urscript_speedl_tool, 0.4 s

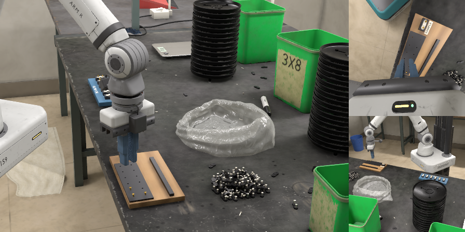R -83 549 978, 1 100 -1, 74 0 67, 12. Camera 1385, 1 42 91, 100 -3 0

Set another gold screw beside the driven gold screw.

speedl(in_tool([-0.066, -0.042, 0.048, -0.02, -0.02, -0.52]), a=5)
rq_move(228)
